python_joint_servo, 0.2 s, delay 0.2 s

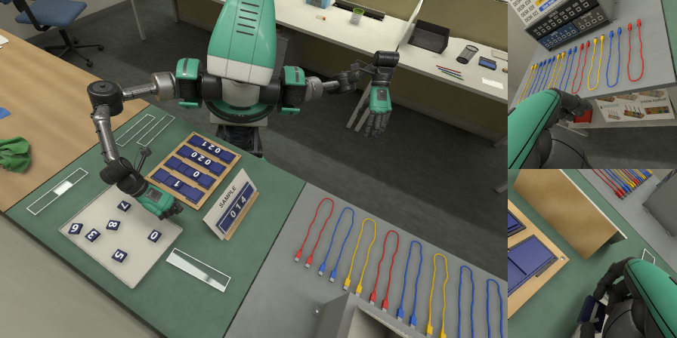R joints 127 59 -103 88 125 -66 -48, 598 -227 52, -2 -1 -100, 32 95 -2, 17, tips 17 24 107, 17 68 108, 7 43 66, -10 40 59, -21 40 54. L joints 131 123 -57 125 108 -100 6, 300 459 216, 0 0 -100, -100 0 0, 96, tips 15 12 123, 21 -106 124, 4 -106 125, -13 -107 122, -28 -104 102. Torso joints 85. Base. Camera 973 -14 821, -59 8 -81, 1 100 9
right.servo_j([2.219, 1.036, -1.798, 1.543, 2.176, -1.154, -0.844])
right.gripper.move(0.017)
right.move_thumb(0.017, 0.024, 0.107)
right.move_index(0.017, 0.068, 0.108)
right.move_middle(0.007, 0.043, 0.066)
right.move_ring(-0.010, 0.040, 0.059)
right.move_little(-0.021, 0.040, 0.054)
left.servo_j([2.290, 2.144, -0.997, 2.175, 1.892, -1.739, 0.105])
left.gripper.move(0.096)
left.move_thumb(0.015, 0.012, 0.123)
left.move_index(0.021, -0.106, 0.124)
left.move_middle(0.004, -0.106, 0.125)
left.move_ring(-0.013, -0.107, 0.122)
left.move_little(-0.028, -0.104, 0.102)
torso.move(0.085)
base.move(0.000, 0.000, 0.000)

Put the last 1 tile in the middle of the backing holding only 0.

right.servo_j([2.203, 1.015, -1.749, 1.600, 2.324, -1.478, -1.214])
right.gripper.move(0.002)
right.move_thumb(0.017, 0.030, 0.105)
right.move_index(0.018, 0.059, 0.105)
right.move_middle(0.007, 0.044, 0.063)
right.move_ring(-0.010, 0.042, 0.057)
right.move_little(-0.021, 0.042, 0.051)
left.servo_j([2.291, 2.143, -0.995, 2.174, 1.893, -1.740, 0.105])
